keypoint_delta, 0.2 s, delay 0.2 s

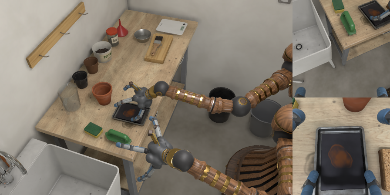R -171 1357 1187, -67 69 26, 71 51 49, 168, tips 0 -95 179, 95 0 179, -1 93 179, -93 2 180. L -72 1179 761, -55 59 59, 22 -58 78, 195, tips 0 137 158, 138 0 161, 0 -137 162, -137 0 162. Camera 1455, -4 74 67, 100 5 0

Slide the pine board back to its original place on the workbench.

R498497501486491490513510509t500491500i512500500m501514500r486498500 L500500500t500500500i500500500m500499499r499500499
